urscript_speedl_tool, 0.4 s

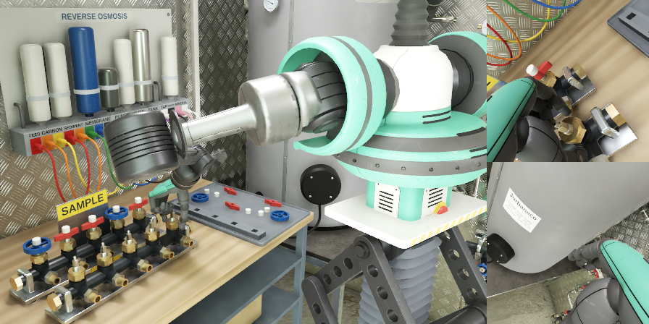R 449 110 1271, 0 100 -1, -13 1 99, 96, tips 15 -12 123, 21 106 124, 4 106 125, -13 107 122, -28 104 102. L -171 510 1031, 0 100 0, 78 -1 -63, 29, tips 15 -16 124, 15 -78 125, 6 -44 74, -10 -40 66, -22 -39 59. Base. Camera 597, 0 32 95, 100 -1 0

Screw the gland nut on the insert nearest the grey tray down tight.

speedl(in_tool([0.000, 0.000, 0.000, 0.00, 0.00, 0.00]), a=5) # right
rq_move(0) # right
set_thumb([0.000, 0.000, 0.000]) # right
set_index([0.000, 0.000, 0.000]) # right
set_middle([0.000, 0.000, 0.000]) # right
set_ring([0.000, 0.000, 0.000]) # right
set_little([0.000, 0.000, 0.000]) # right
speedl(in_tool([-0.001, -0.002, -0.003, 0.00, 0.00, -1.86]), a=5) # left
rq_move(177) # left
set_thumb([0.000, 0.000, 0.000]) # left
set_index([0.000, 0.000, 0.000]) # left
set_middle([0.000, 0.000, 0.000]) # left
set_ring([0.000, 0.000, 0.000]) # left
set_little([0.000, 0.000, 0.000]) # left
set_base([0.000, 0.000, 0.000])
